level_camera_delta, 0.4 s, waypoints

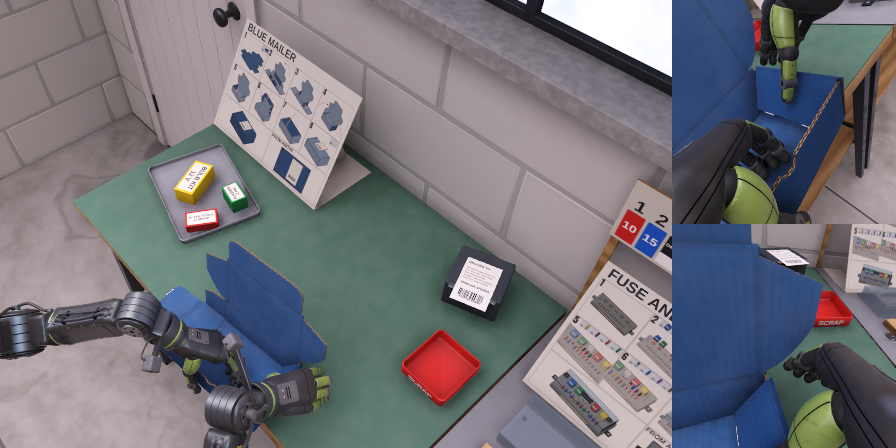R -84 1106 528, -10 89 45, 97 -1 23, 96, tips 16 -7 124, 21 103 125, 4 104 126, -13 104 122, -27 101 104. L -234 1141 540, 4 96 -26, -98 -2 -22, 53, tips 16 -10 124, 21 -78 125, 4 -79 124, -12 -72 120, -28 -76 109. Base. Camera 2012, 0 77 64, 100 0 0

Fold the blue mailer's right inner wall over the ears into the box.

R491500505517484515498t498501500i500500501r500500500l500502500 L497510499498500503499t499499500i500501500m500500501r499499501 B500500500
